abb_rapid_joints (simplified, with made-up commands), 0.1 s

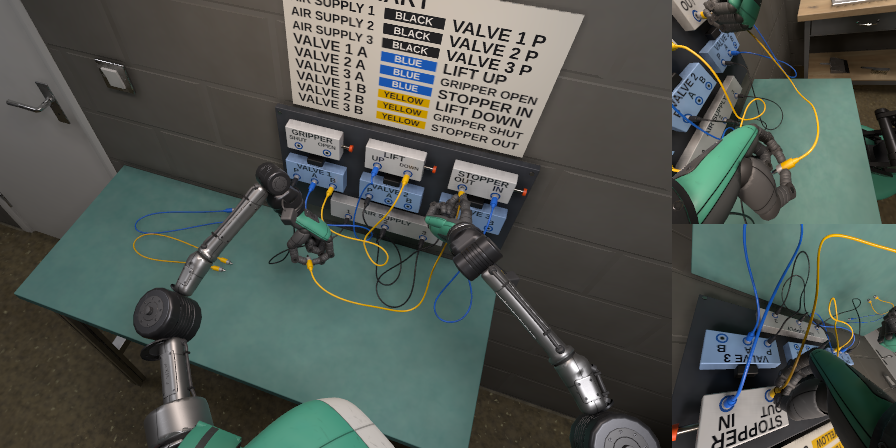R joints 122 33 -91 87 70 -51 -96, 713 -61 340, 100 -1 -1, 0 59 -81, 3, tips 15 39 125, 24 61 126, 7 52 126, -10 40 66, -22 40 59. L joints 102 43 -63 72 108 -105 -15, 530 212 220, -45 6 -89, -46 84 29, 2, tips 18 -34 106, 18 -58 108, 6 -45 63, -10 -42 57, -22 -42 51. Torso joints 181. Base. Camera 42 -32 1104, 56 20 -80, 34 -94 -1
T_ROB_R: MoveAbsJ [122.1,33.1,-90.5,86.9,70.4,-51.1,-95.9], v10, fine, tool0;
T_ROB_R: g_MoveTo 2.6;
T_ROB_R: Set_thumb [15.0,39.0,124.5];
T_ROB_R: Set_index [24.1,60.9,125.7];
T_ROB_R: Set_middle [6.8,52.2,125.7];
T_ROB_R: Set_ring [-9.7,40.1,66.0];
T_ROB_R: Set_little [-21.7,39.6,59.1];
T_ROB_L: MoveAbsJ [101.7,43.4,-63.4,71.9,108.2,-104.8,-15.2], v10, fine, tool0;
T_ROB_L: g_MoveTo 1.9;
T_ROB_L: Set_thumb [18.2,-34.1,106.0];
T_ROB_L: Set_index [18.4,-57.5,107.8];
T_ROB_L: Set_middle [6.4,-44.6,63.2];
T_ROB_L: Set_ring [-9.7,-42.1,56.7];
T_ROB_L: Set_little [-21.8,-41.5,51.4];
Set_torso [181.0];
Set_base [0.0,0.0,0.0];

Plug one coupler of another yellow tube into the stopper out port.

T_ROB_R: MoveAbsJ [122.0,32.9,-90.5,86.4,70.5,-51.0,-96.3], v20, fine, tool0;
T_ROB_R: g_MoveTo 0.0;
T_ROB_R: Set_thumb [14.9,40.0,123.6];
T_ROB_R: Set_index [23.5,60.5,125.6];
T_ROB_R: Set_middle [5.8,47.8,125.6];
T_ROB_R: Set_ring [-9.8,40.1,65.9];
T_ROB_R: Set_little [-21.5,39.8,58.4];
T_ROB_L: MoveAbsJ [101.7,43.4,-63.4,71.8,108.2,-104.8,-15.3], v10, fine, tool0;
T_ROB_L: g_MoveTo 0.0;
T_ROB_L: Set_thumb [18.7,-37.2,104.3];
T_ROB_L: Set_index [18.9,-53.9,105.8];
T_ROB_L: Set_ring [-9.8,-41.6,57.2];
T_ROB_L: Set_little [-21.3,-40.7,52.0];
Set_base [0.1,0.0,0.0];
